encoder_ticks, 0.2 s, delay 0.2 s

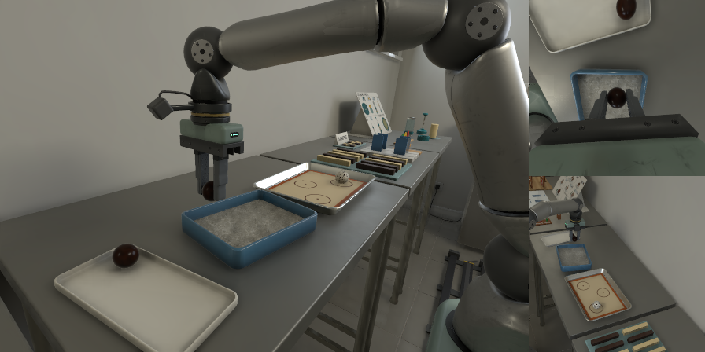R joints -20 21 11 82 -4 78 -57, 505 253 1001, 0 0 -100, 100 -4 0, 33. Torso joints 374. Base. Camera 148 576 1183, 57 -76 -30, -79 -61 4
1816,2287,2172,2979,2006,2930,1405,33,374,0,0,2048

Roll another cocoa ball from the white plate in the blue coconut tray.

1845,2276,2164,3019,2007,2900,1370,32,374,0,0,2048
